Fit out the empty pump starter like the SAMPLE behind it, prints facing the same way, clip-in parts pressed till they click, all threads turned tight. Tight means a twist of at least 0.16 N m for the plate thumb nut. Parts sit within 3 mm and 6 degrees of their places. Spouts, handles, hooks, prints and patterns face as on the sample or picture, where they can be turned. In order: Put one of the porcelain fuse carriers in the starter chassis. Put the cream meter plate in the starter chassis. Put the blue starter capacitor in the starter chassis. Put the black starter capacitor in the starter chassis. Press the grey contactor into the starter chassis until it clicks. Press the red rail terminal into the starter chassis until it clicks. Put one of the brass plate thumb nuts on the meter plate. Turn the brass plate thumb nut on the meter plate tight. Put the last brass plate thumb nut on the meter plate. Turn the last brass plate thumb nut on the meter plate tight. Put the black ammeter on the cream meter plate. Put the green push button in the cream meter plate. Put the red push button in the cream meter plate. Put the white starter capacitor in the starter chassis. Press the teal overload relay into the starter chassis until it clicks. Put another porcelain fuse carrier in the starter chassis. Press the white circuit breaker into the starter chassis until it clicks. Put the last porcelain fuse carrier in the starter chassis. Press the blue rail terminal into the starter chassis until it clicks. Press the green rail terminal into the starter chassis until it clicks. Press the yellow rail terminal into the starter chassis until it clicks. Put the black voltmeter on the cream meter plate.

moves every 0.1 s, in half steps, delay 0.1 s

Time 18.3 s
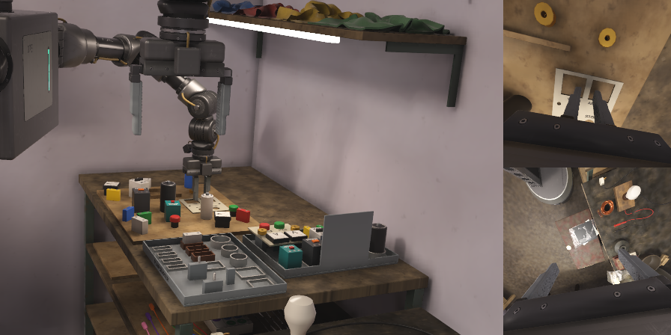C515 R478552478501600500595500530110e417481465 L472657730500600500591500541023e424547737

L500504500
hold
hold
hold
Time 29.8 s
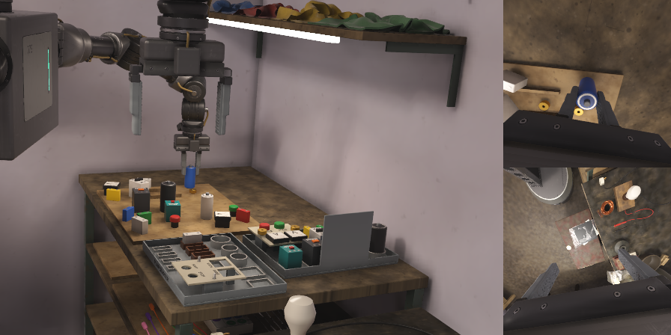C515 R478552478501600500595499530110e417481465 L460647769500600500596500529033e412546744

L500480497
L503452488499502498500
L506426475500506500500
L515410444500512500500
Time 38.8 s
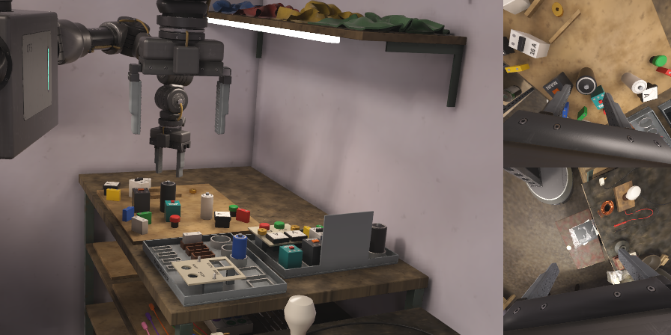C515 R478551478501600500595499530110e417481465 L449630703500600500588500453061e412536744

L500500500
hold
hold
hold
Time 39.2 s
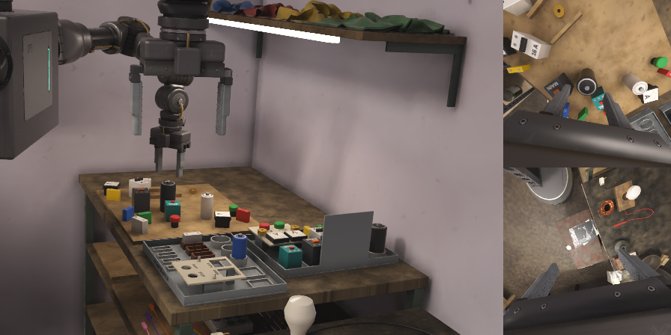C515 R478552478501600500595500530110e417481465 L449630704500600500588500453061e412536745

L500506500
L503518500
L501538502
L500552500
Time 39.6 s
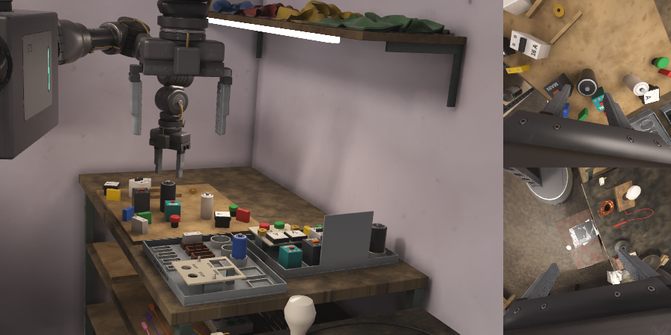C515 R478552478501600500595499530110e417481465 L449631704500600500588500453061e413537744

L498554501e510520497
L500544500e510512497
L500528500
L499512498499500498471
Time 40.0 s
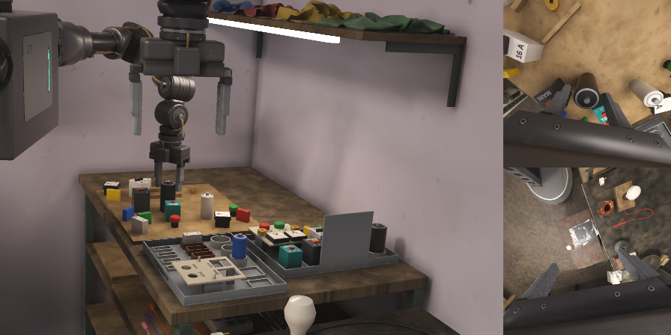C515 R478552478501600500595500530110e417481465 L449642704500600500588501453061e415541743

hold
L500500500
hold
hold
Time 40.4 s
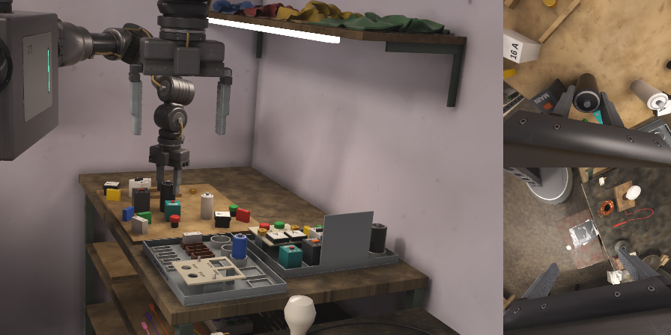C515 R478552478501600500595499530110e417481465 L449643704500600500588500453044e415542743

L500492500
L502480499
L502456496
L507434490500502500500
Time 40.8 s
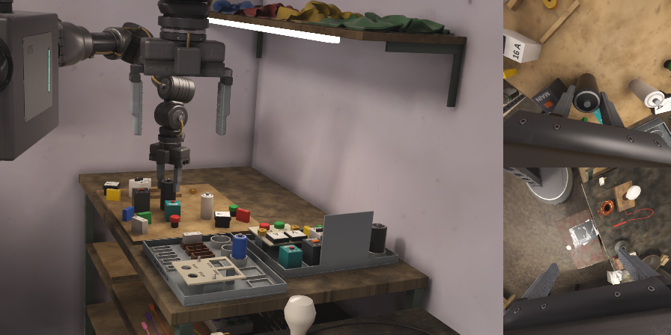C515 R478552478501600500595500530110e417481465 L450641704500600500588500453044e415541743

L521426469500506500500
L538436444501510502500
L557462419501516502500
L569484403501520502500e607480426
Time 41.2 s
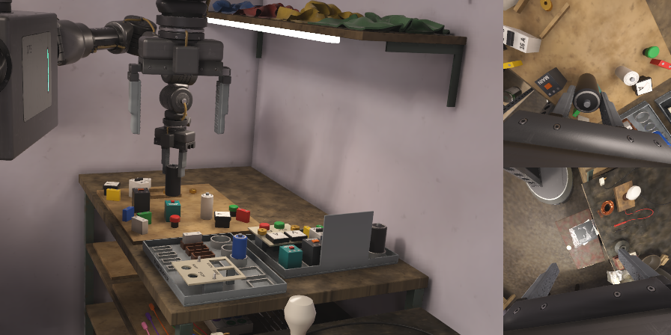C515 R477551478501600500595499530110e417481465 L455628697500600500586500449044e419535741

L575496393500520500500e607488416
L575498391499520498500e601488408
L572500393499520498500
L575502393499522498500
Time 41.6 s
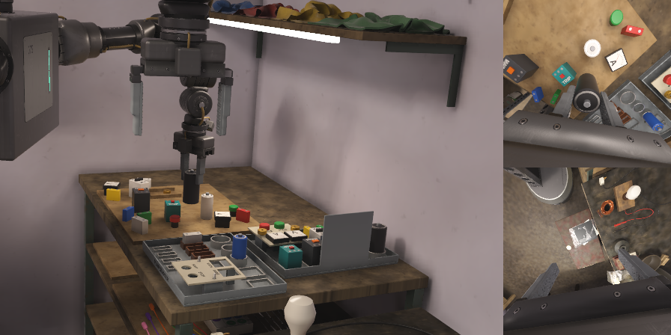C515 R478552478500600500595500530110e417481465 L470627675500600500578500437044e440532725

L575512393500522500500
L573524395500520500500
L562540410500518500500
L550550430499514498500
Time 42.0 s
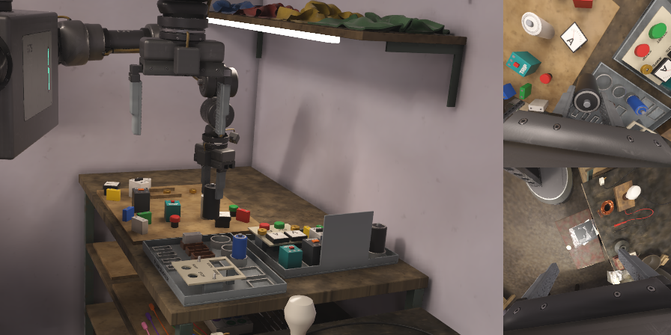C515 R478552478501600500595499530110e417481465 L485630653499600500567501426044e456534703

L532542456499510498500
L516526478
hold
L500502500
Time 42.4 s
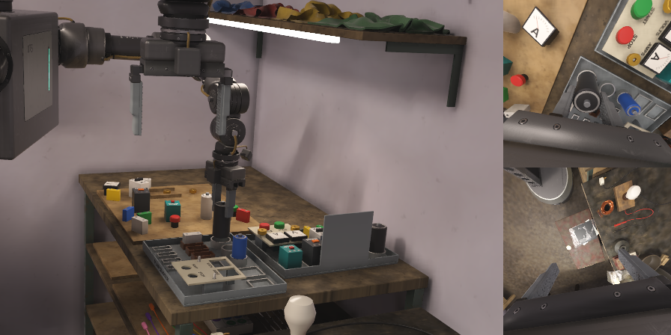C515 R478552478501600500595499530110e417481465 L491638645499600500563500422044e462540691

hold
hold
L500502500
L498506501
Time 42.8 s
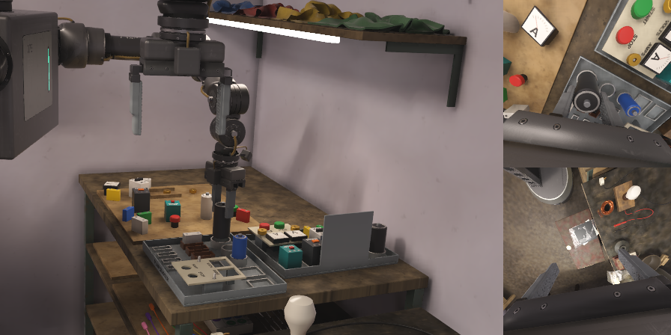C515 R478552478501600500595499530110e417481465 L491638645500600500563500422044e462541690

L498508501
L500508500
L500508500
L500510500e505498494
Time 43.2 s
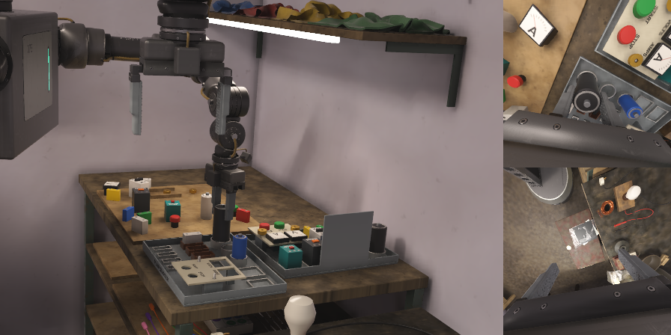C515 R478552478501600500595499530110e417481465 L491640645500600500563500422044e462542690

L498514501e504502495
L500516500
L500522500500500500500
L500524500
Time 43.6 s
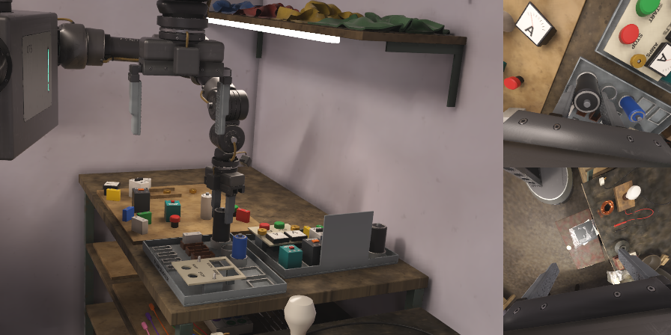C515 R478552478501600500595499530110e417481465 L491642645500600500563500422044e463542689

L500526500
L500524500
L498524501
L498528501
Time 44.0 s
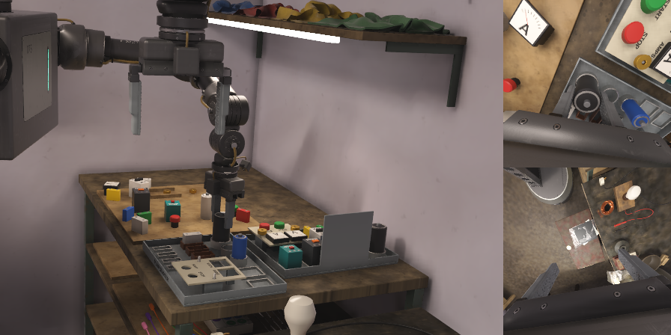C515 R478552478501600500595499530110e417481465 L491645645500600500563500422044e463544689

L498536501
L498540501
L498542501
hold
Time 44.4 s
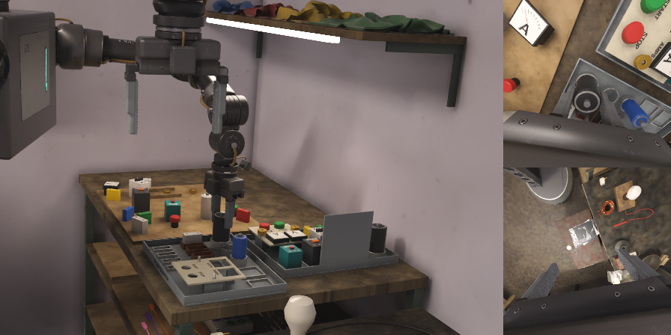C515 R477551478501600500595499530110e417481465 L491645645500600500563500422044e463545688

hold
L498526501
L498510501
L500504500
L500500500501500502510
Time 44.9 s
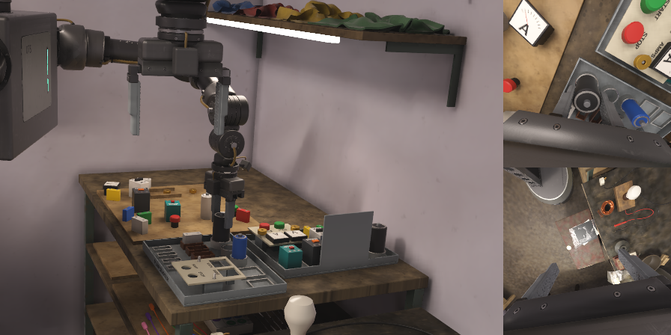C515 R478552478501600500595499530110e417481465 L491645645500600500563500422044e463545689

L500500500500500500508
L499500498500500500500
hold
L500498500
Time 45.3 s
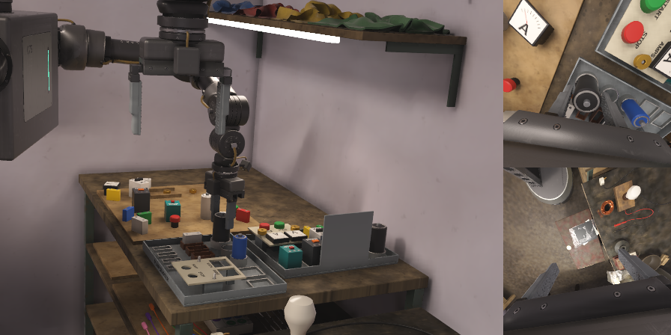C515 R478552478501600500595499530110e417481465 L491645645500600500563500422052e463545689

hold
L500496503
L498490501
L498480501
L498462501
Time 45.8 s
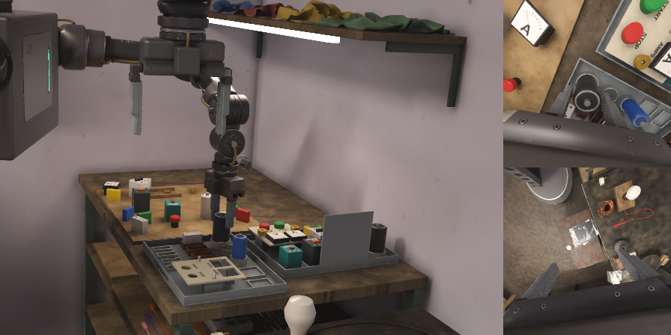C515 R478552478501600500595499530110e417481465 L491644645500600500563501422052e463544689

L493448508500502500500
L478454521500504500500
L459468539500508500518
L436486561500512500500
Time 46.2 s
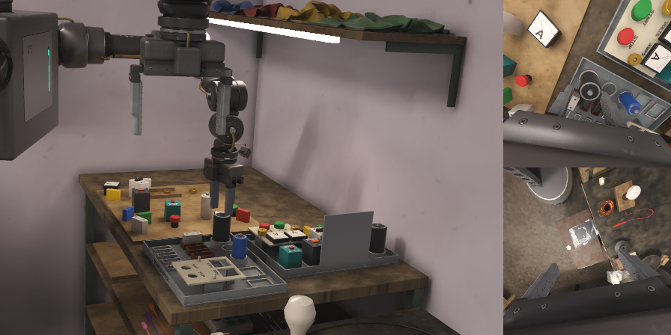C515 R478552478501600500595500530110e417481465 L490636646500600500562500422052e461538693

L418494580500514500500e454488588
L405502590500516500500e442490599
L403502591498516501500e434492598
L402502592500518503500
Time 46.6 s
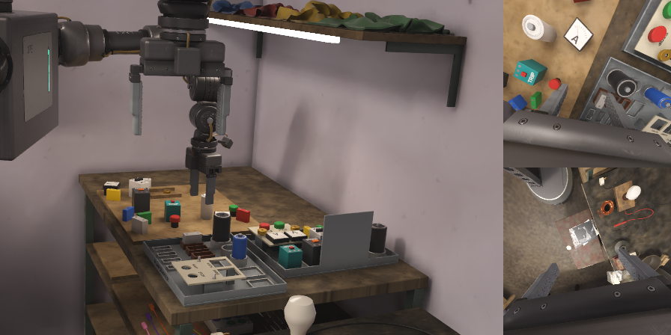C515 R478552478500600500595500530110e417481465 L474633661501600500554500416070e452535710

L403504591501518502500
L405508590500518500500
L405510590500516500500
L404512592500516500500
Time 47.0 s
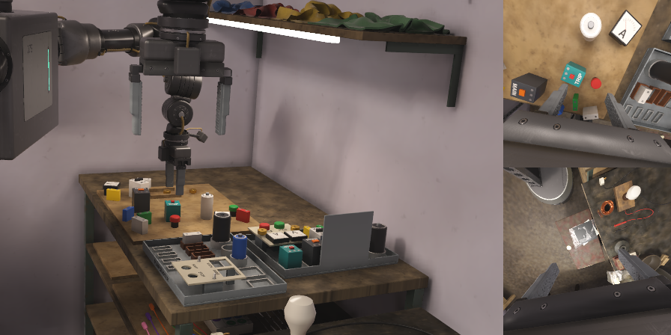C515 R478552478501600500595500530110e417481465 L454634680500600500543500410070e435536730

L406512591501516502500
L419510576501514502500
L433508561500512500500
L458504537500508500500
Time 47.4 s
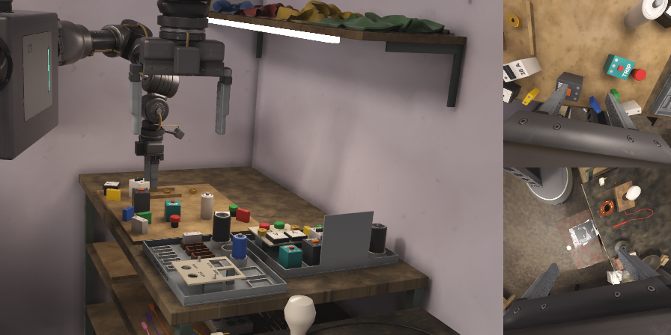C515 R478551478501600500595499530110e417481465 L436636697500600500533500406070e411539745

L480502520
hold
hold
L500500500
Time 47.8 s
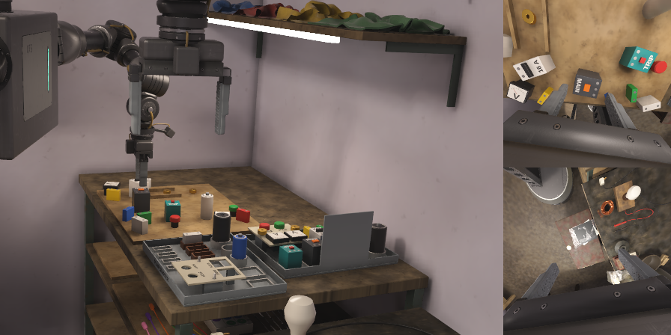C515 R478551478501600500595499530110e417481465 L430637703500600500529500404070e401541749

hold
hold
hold
L502506499
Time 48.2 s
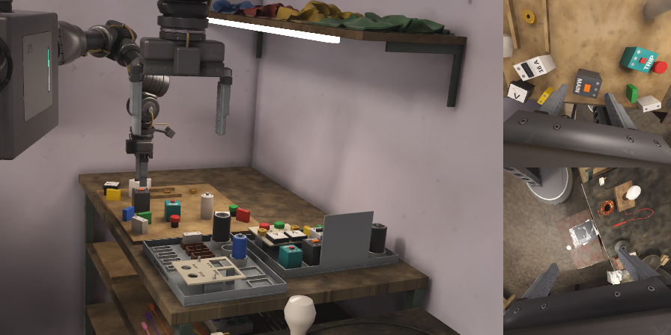C515 R478552478501600500595499530110e417481465 L430637703500600500530500404070e401541749

L502516499
L500532500
L500546503
L500548503
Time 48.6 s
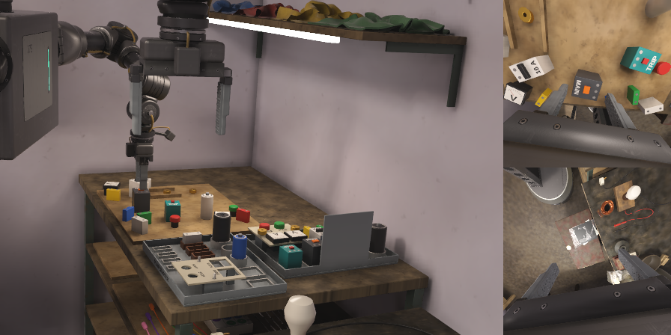C515 R478552478501600500595499530110e417481465 L430640703500600500530500405070e402542748

L498540501
L499524498
L500512497500502500471
hold
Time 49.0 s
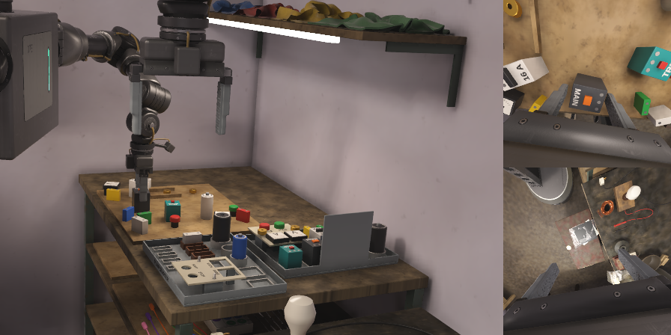C515 R478552478501600500595499530110e417481465 L430648703500600500530500405070e404546748

L500500500500500500500
hold
hold
L500492500
